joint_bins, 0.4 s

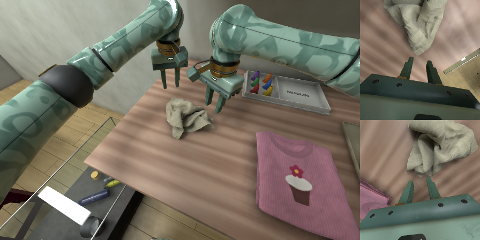R joints 109 18 -86 88 131 -116 -26, 549 -52 78, 0 0 -100, 71 70 0, 33. L joints 96 12 -61 64 123 -140 -61, 637 102 81, 0 0 -100, -33 94 0, 34. Torso joints 189. Base. Head 8 50. Camera 213 10 396, 63 9 -77, 13 -99 0

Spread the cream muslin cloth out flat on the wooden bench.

107 138 147 98 149 132 90 73 125 127 126 130 124 134 137 79 128 128 128 128 128 128
